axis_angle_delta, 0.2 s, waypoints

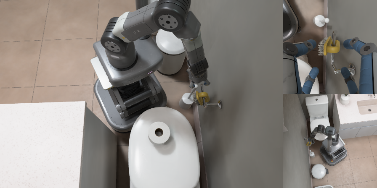R 248 300 197, -2 30 -95, 92 38 11, 66, tips 0 -40 123, 40 0 123, 0 40 123, -40 0 123. Camera 494 -111 1096, -32 13 -94, 45 89 -3

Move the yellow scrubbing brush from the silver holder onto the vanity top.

position: 0.2 0.5 -3.4; rotation: -0.52 -0.48 -0.70 2.8; gripper: 6.6; thumb: 0.0 0.0 0.0; index: 0.0 0.0 0.0; middle: 0.0 0.0 0.0; ring: 0.0 0.0 0.0
